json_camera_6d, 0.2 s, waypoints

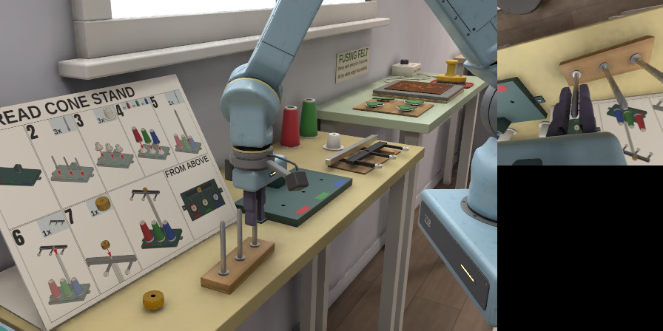R 6 82 840, 0 95 32, -54 27 -79, 14. Camera 420, -1 -95 -32
{"arm": {"position": [0.006, 0.082, 0.840], "rotation": [0.839, 0.171, -0.517, -0.544, 0.271, -0.794], "gripper": 0.014}}

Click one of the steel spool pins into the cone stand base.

{"arm": {"position": [0.007, 0.089, 0.844], "rotation": [0.839, 0.171, -0.516, -0.544, 0.270, -0.794], "gripper": 0.014}}
